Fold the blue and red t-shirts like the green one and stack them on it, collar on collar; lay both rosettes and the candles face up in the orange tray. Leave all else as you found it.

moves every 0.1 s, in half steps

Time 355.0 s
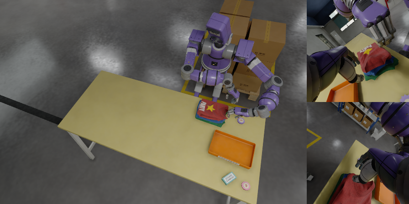C555 R630823483484598506590517459030t514525625i521569625m504569625r488570622e545775512 L630828446473596511588529464039t515480624i521426625m504426625r487425622e703790490

R432490524498506494500t501498500i500502500m500502500 L492492506502500504500t500503500i500498500m500498500r500498500
R428494524498508494500t501498500i500502500m500502500r500501500 L490494507502500504500t500506500i500495500m500495500r500495500
R429494522498510494500i500502500m500502500r500502500 L487494511502500504500t500503500i500498500m500498500r500498500
R429494520498510494500t500498500i500502500m500502500r500502500 L485496511502500504500t500506500i500494500m500494500r501494500
R425496520498512496500t500498500i500502500m500502500r500502500e427498550 L487496511502500504500t500502500i500498500m500498500r501498500
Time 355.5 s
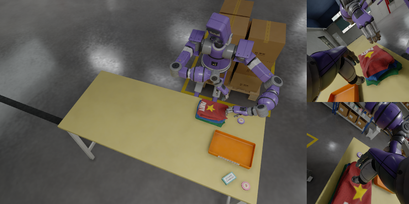C555 R612821489491599505587510452035t515522625i521572625m504572626r488573622e524777522 L627826448469594512587533464051t515486624i521420625m504420625r487419622e703791490

R425496518498512496500t500497500i500503500m500503500r500503500 L485496513502500504500t500506500i500494500m500494500r500494500
R425496518498512496500i500502500m500502500r500502500 L485496515502500504500t500502500i500498500m500498500r500498500
R427498518498512496500t500497500i500503500m500503500r500503500 L483498515502500504500t500506500i500494500m500494500r500494500
R427500516498512496500 L485498515502500504500t500502500i500498500m500498500r500499500
R431500514498510498500t500497500i500502500m500502500r500502500 L485500515502500504500t500507500i500494500m500494500r500494500
